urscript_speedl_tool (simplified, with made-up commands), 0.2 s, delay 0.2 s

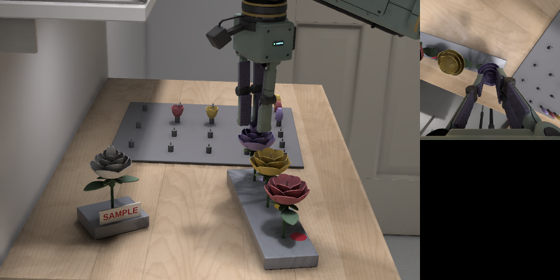R 81 352 980, 0 100 0, -45 0 89, 24. Base. Camera 1327, 1 37 93, 100 -3 0

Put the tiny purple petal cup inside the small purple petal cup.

speedl(in_tool([0.000, 0.000, 0.000, 0.00, 0.00, 0.00]), a=5)
rq_move(208)
set_base([0.000, 0.000, 0.00])
